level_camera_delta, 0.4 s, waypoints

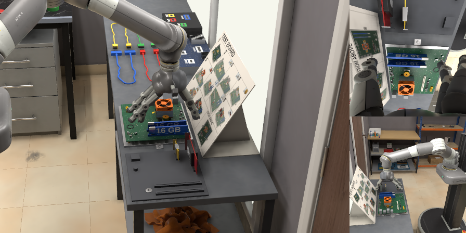R 6 1010 1650, 0 100 0, -99 0 -15, 152, tips 0 -93 176, 30 124 157, 0 91 178, -30 125 157. Camera 1106, 1 52 85, 100 -3 0

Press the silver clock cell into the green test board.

R496492481500496500479t500514500i500500500m500484500r500500500
